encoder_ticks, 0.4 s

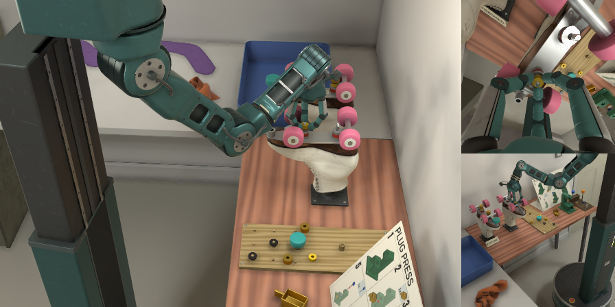R joints -51 33 84 30 -89 136, 360 427 273, 0 0 -100, 21 -98 0, 18, tips 0 -17 153, 15 9 152, -15 9 153. Torso joints 830. Base. Camera 466 -884 1261, -18 75 -64, 98 22 -2
1471,2422,3003,2388,1031,3596,18,0,-17,153,15,9,152,-15,9,153,830,0,0,2048

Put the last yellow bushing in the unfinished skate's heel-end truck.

1490,2452,3032,2396,976,3619,24,0,-20,153,17,9,152,-17,10,153,830,0,0,2048
